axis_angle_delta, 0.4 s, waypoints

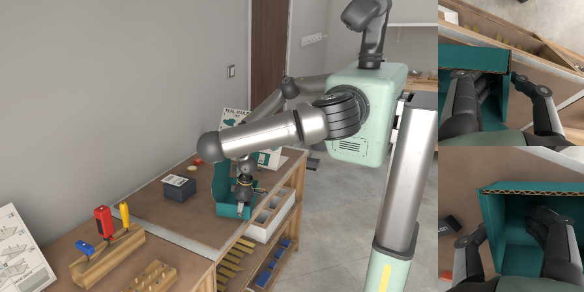R 535 -80 852, 4 -7 -100, -41 91 -8, 49, tips 0 -34 145, 23 33 146, 0 32 146, -23 35 146. L 442 108 864, 12 3 -99, -33 94 -1, 16, tips 0 5 142, 23 -29 146, 0 -29 146, -23 -28 146. Base. Camera -132 1039 1654, 54 -74 -40, -82 -57 -3

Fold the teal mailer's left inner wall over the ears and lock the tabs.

right position: -0.1 -0.4 -0.9; rotation: -0.96 -0.27 -0.09 1.7; gripper: 5.1; thumb: 0.0 0.0 0.0; index: 0.0 -0.1 0.1; middle: 0.0 0.2 0.1; ring: 0.0 -0.5 0.1
left position: -0.1 0.2 -0.2; rotation: -0.95 -0.32 0.00 5.6; gripper: 0.1; thumb: 0.0 -2.2 -1.2; index: 0.0 1.8 -0.5; middle: 0.0 1.9 -0.5; ring: 0.0 1.8 -0.5
